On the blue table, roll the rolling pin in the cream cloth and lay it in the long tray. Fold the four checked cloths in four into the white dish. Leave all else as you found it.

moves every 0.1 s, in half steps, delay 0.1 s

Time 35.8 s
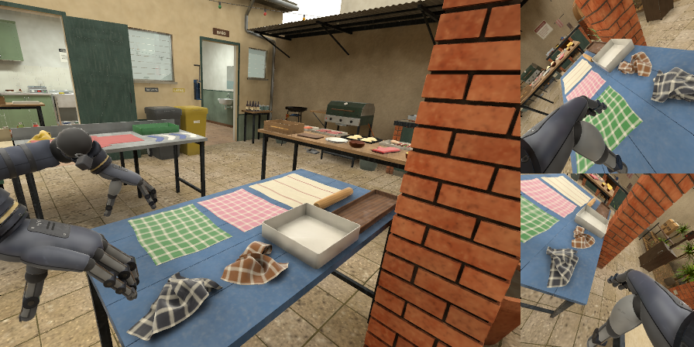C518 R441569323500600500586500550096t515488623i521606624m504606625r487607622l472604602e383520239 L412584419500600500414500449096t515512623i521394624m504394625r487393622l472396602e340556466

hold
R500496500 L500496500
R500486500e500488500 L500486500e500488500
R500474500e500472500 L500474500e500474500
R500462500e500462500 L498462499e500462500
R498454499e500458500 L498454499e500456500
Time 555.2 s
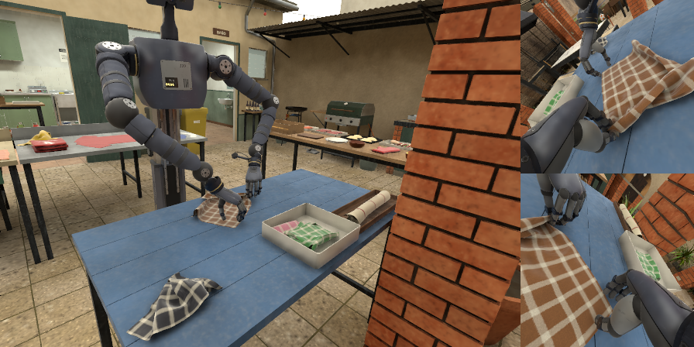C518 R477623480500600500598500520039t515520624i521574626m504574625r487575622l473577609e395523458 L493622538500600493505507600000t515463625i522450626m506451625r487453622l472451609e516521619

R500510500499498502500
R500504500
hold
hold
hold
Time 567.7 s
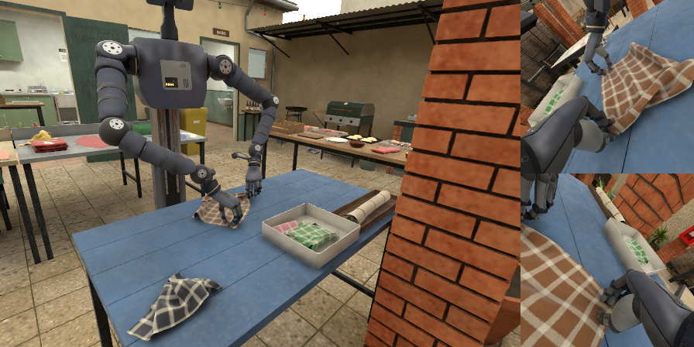C518 R477625480504600500600496493014t514529625i522556626m504559626r487559621l473564609e382539466 L493622538500600493505507600000t515463625i522450626m506451625r487453622l472451609e516521619

Rt501506499i500492498m500494499r500495500l500495500
Rt501506499m500494499r500494500l500495500
Rt500506500m500494500r500494500l500495500
R499506497m500495500r500494500l500495500
Rt500502500i499500500m500499500l500492500
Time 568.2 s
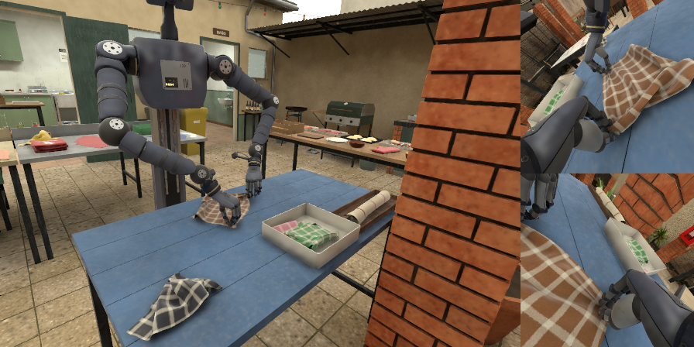C518 R477625480505600500600495493000t515534625i522549625m504550626r487550622l472556609e382539466 L493622538500600493505507600000t515463625i522450626m506451625r487453622l472451609e516521619

Rt502518494i498491496m500495497
Rt504532486i497483492m501491495
Rt506540478i497477488m501488493
hold
R496508498
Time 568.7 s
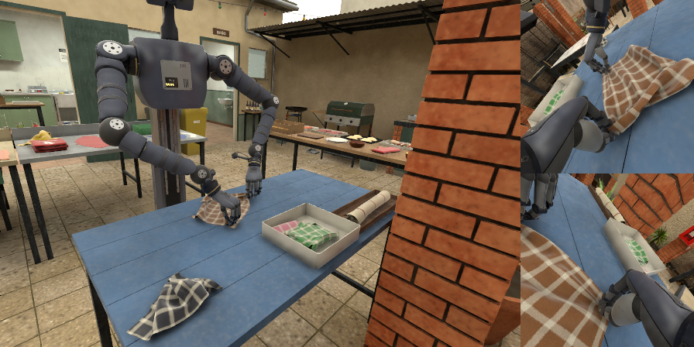C518 R477625480505600500600495493000t516539624i522548625m506549625r487547622l472549609e382539466 L493622538500600493505507600000t515463625i522450626m506451625r487453622l472451609e516521619

hold
R496508498499500502500
Rt505536480
Rm498487493
R496506498
hold
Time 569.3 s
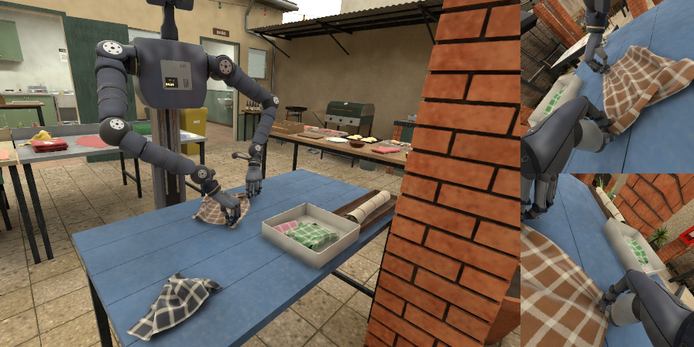C518 R477625480505600500600495493000t515540623i522548625m505549625r487547622l472548609e383539466 L493622538500600493505507600000t515463625i522450626m506451625r487453622l472451609e516521619

R497508497
hold
hold
R497508497
hold
R497510497
hold
R497508497
R497508497
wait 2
R497502497 L500496500500498500500
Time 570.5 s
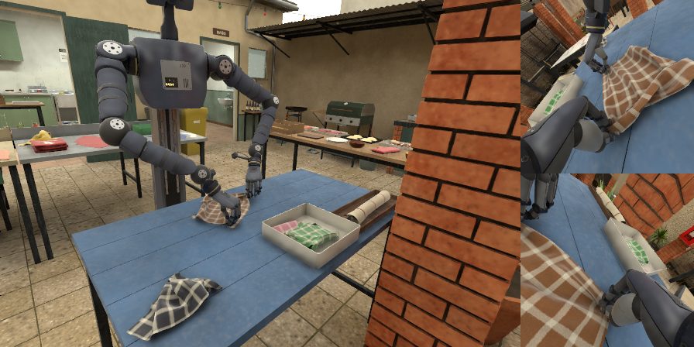C518 R477625480505600500600495493000t514540623i522548625m504549625r487547622l472548609e383539466 L493622538500600493505507600000t515463625i522450626m506451625r487453622l472451609e516521619

R497496497 L501492498500496500500
R497484497 L499486497502492501500
R498470499 L498478499502486501500
R500458500499502502500 L496468498503482499500
R499452502 L496462498503478499500
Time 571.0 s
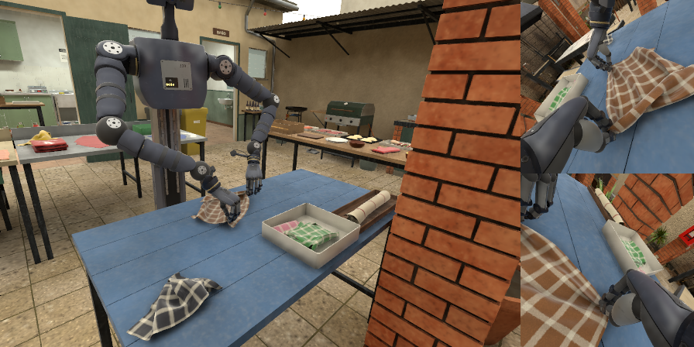C518 R477618480503600499600496492000t514541623i522548625m504549625r487547622l472548609e381537463 L493615537501600494492506600000t515463625i522450626m506451625r487453622l472451609e516518621

R498452499 L497462497504474502500
R497456497501502503500 L496462494504472502500
R494458493 L495462491504472502500
R492460492501502503500 L495464491502472501500
R492462494e493478480 L495464491502470501500
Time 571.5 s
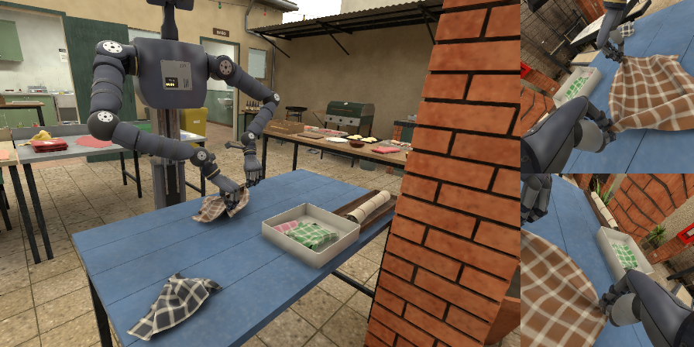C518 R476607479502600500600498491000t514541623i522548625m504549625r487547622l472548609e378533458 L492606536501600497469503595000t515463625i522450626m506451625r487453622l472451609e516517622

R492462494499502502500e495478481 L493464491504470502500
R492462494499502502500 L495462491504472502500
R492460492501502503500 L497460492504472500500
R494458493500502504500 L501458492504472502500
R499454493500502504500 L502456490501472503500
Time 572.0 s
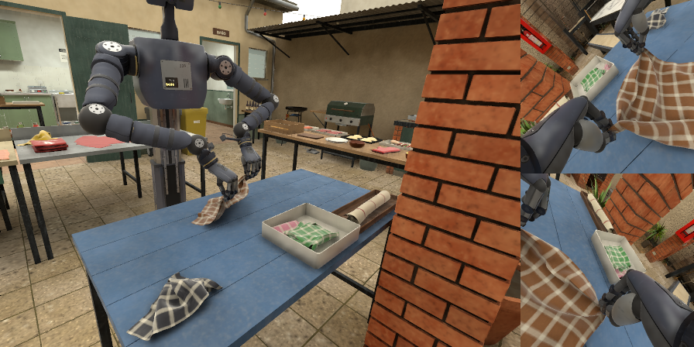C518 R473596477500600500599500489000t514541623i522548625m504549625r487547622l472548609e376527453 L491595534500600500443500582000t515463625i522450626m506451625r487453622l472451609e515520621

R502452490 L504454491504470502500
R504450484500502504500 L507452490504470502500e504512480
R507450483 L511450485503472503500e506512476
R512450481500500504500 L513450484503472503500e502518475
R513452479500500504500 L513452484503472503500e502522470
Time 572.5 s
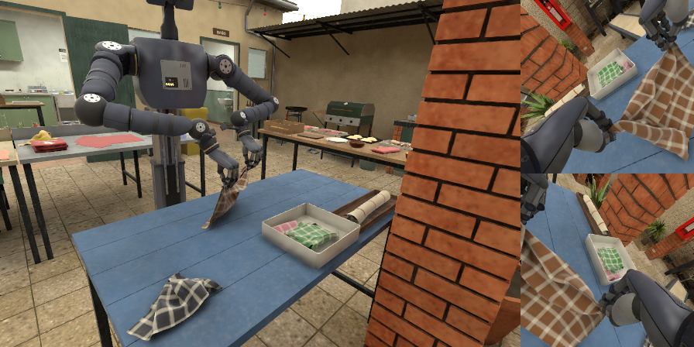C518 R475581472495600500599505488000t514541623i522548625m504549626r487547622l472548609e378519449 L494580530496600502421496561000t515463625i522450626m506451625r487453622l472451609e516524616

R516452478500502504500 L516454483504472502500e501522466
R516458478 L516456483504474502500
R518462477501500503500 L517460481501478503500
R519464475501502503500 L520464478502486501500
R522466473 L523468477501494498500
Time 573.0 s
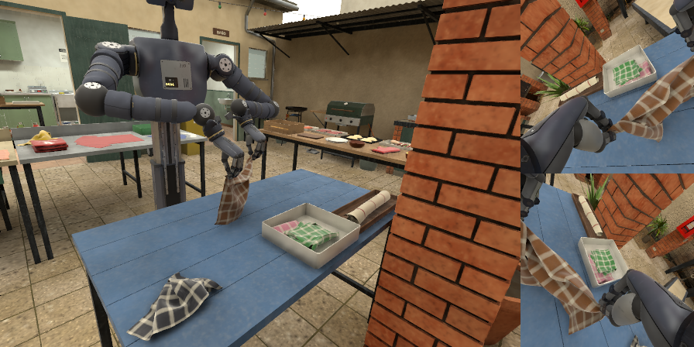C518 R480570466493600501599507486000t514541623i522548625m504549626r487547622l472548609e382511446 L499569525494600503411493545000t515463625i522450626m506451625r487453622l472451609e516529607

R525470472501502498500e519474495 L526470474
R529470467499502497500e519476497 L530470471500498500500
R531472463e522482500 L533470468
R533474464498502499500e523484503 L536474467498498499500
R530480469e522488505 L532480470499498497500
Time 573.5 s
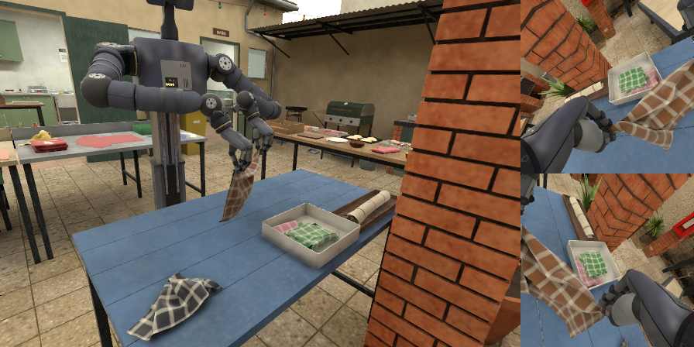C518 R488562456494600500599506485000t514541623i522548625m504549626r487547622l472548609e388506446 L507561516495600503410494543000t515463625i522450626m506451625r487453622l472451609e519528599

R524484473501502498500e518490503 L525486478
R516490483501502498500 L515492485500498500500
R509494489 L510494491
hold
hold
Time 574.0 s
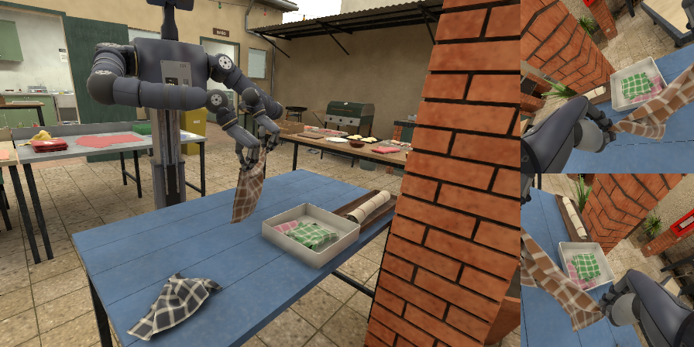C518 R492560453495600501599505484000t514541623i522548625m504549626r487547622l472548609e391504447 L511559513495600503410494542000t515463625i522450626m506451625r487453622l472451609e520528596

hold
L500500500
hold
hold
hold
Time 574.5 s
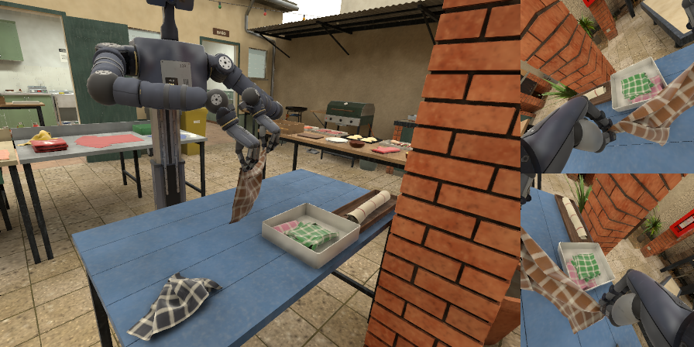C518 R492560453495600501599505484000t514541623i522548625m504549626r487547622l472548609e391504447 L511559513495600503410494542000t515463625i522450626m506451625r487453622l472451609e520528596

hold
hold
hold
hold
hold
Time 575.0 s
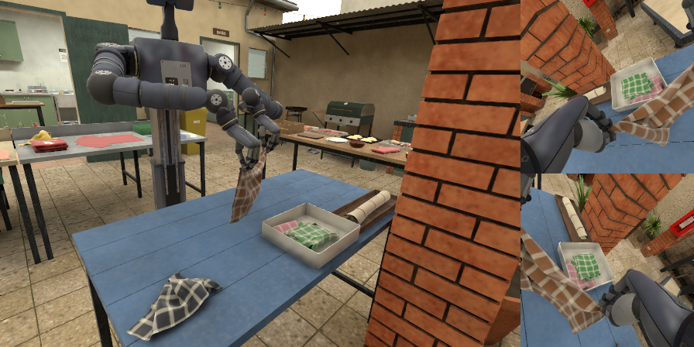C518 R492560453495600501599505484000t514541623i522548625m504549626r487547622l472548609e391504447 L511559513495600503410495542000t515463625i522450626m506451625r487453622l472451609e520528596

hold
hold
hold
hold
hold
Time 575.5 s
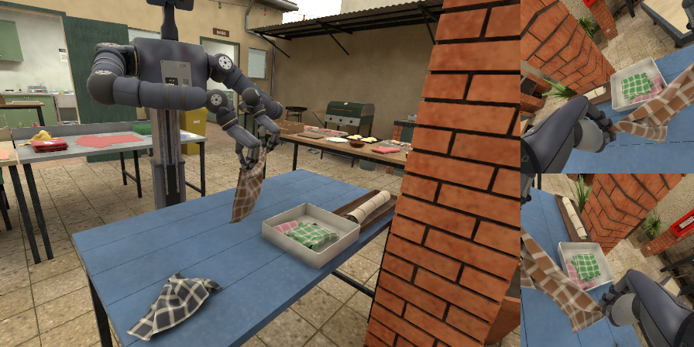C518 R492560453495600501599505484000t514541623i522548625m504549626r487547622l472548609e391504447 L511559513495600503410494542000t515463625i522450626m506451625r487453622l472451609e520528596

hold
hold
hold
hold
hold
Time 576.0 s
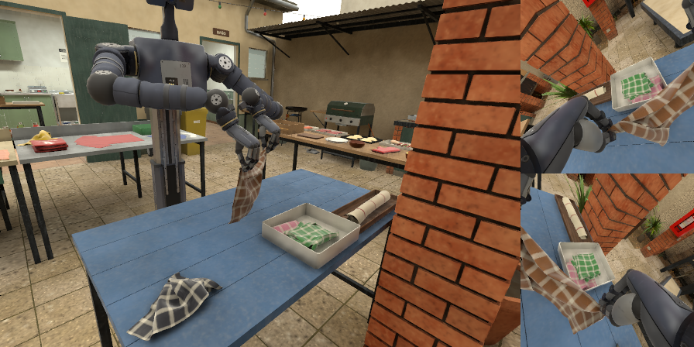C518 R492560453495600501599505484000t514541623i522548625m504549626r487547622l472548609e391504447 L511559513495600503410494542000t515463625i522450626m506451625r487453622l472451609e520528596

hold
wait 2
R505502498 L504502500
R510506496 L510508498
R519512495 L519516497
R525520493 L526524496
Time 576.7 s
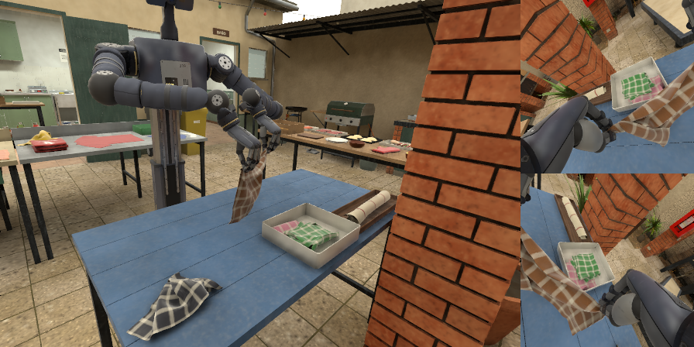C518 R493561452495600501599505484000t514541623i522548625m504549626r487547622l472548609e393505448 L512561513495600503410494543000t515463625i522450626m506451625r487453622l472451609e520528597

R523528492 L523530497498500499500
R515534495 L514536497
R497538501 L497540503
R479538504 L478540506
R464538509 L463538510
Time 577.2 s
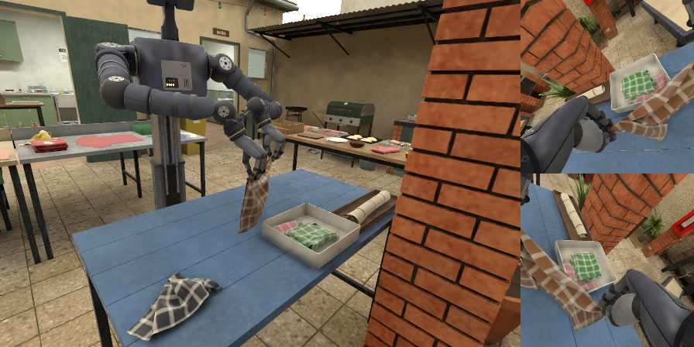C518 R496571452495600501599505484000t514541623i522548625m504549626r487547622l472548609e395510451 L515571513495600502410495543000t515463625i522450626m506451625r487453622l472451609e518530600

R456538512 L455536514
R453534515 L453532513e485514505
R454526515 L455528514e486514503
R455522514502500501500 L455522514
R453518513 L453518515
